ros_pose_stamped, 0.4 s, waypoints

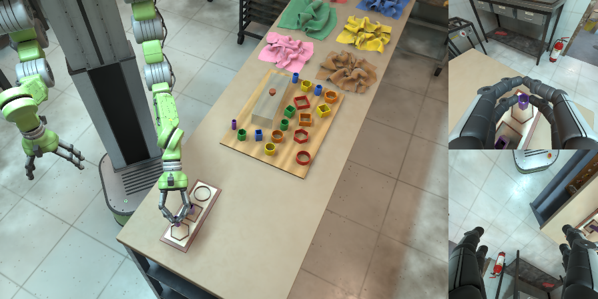R 469 -211 274, 11 0 -99, 15 99 1, 126, tips 18 -74 147, 18 74 147, -18 74 147, -18 -74 147. L 697 81 134, 78 -25 -57, -30 -95 0, 0, tips 18 5 146, 18 -8 146, -18 -15 147, -18 17 147. Base. Camera 1242 59 1237, -54 19 -82, 36 93 -2
right_pose: {position: {x: 0.4688, y: -0.2105, z: 0.2738}, orientation: {x: 0.075, y: 0.996, z: 0.003, w: 0.056}}
right_gripper: {position: 0.1261}
right_thumb: {thumb_x: 0.0184, thumb_y: -0.0738, thumb_z: 0.1467}
right_index: {index_x: 0.0184, index_y: 0.0737, index_z: 0.1467}
right_middle: {middle_x: -0.0184, middle_y: 0.0737, middle_z: 0.1467}
right_ring: {ring_x: -0.0184, ring_y: -0.0737, ring_z: 0.1467}
left_pose: {position: {x: 0.6965, y: 0.0805, z: 0.1337}, orientation: {x: 0.877, y: -0.138, z: 0.456, w: 0.070}}
left_gripper: {position: 0.0000}
left_thumb: {thumb_x: 0.0184, thumb_y: 0.0051, thumb_z: 0.1457}
left_index: {index_x: 0.0184, index_y: -0.0079, index_z: 0.1459}
left_middle: {middle_x: -0.0184, middle_y: -0.0146, middle_z: 0.1469}
left_ring: {ring_x: -0.0184, ring_y: 0.0167, ring_z: 0.1466}
base: {forward: 0.0000, left: 0.0000, turn_left: 0.000}

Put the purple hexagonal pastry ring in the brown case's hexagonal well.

right_pose: {position: {x: 0.4690, y: -0.2107, z: 0.2736}, orientation: {x: 0.074, y: 0.996, z: 0.003, w: 0.056}}
left_pose: {position: {x: 0.6981, y: 0.0815, z: 0.1051}, orientation: {x: 0.877, y: -0.134, z: 0.456, w: 0.068}}
left_thumb: {thumb_x: 0.0184, thumb_y: 0.0026, thumb_z: 0.1445}
left_index: {index_x: 0.0184, index_y: -0.0039, index_z: 0.1443}
left_middle: {middle_x: -0.0184, middle_y: -0.0088, middle_z: 0.1450}
left_ring: {ring_x: -0.0184, ring_y: 0.0112, ring_z: 0.1447}
base: {forward: -0.0002, left: 0.0000, turn_left: 0.000}
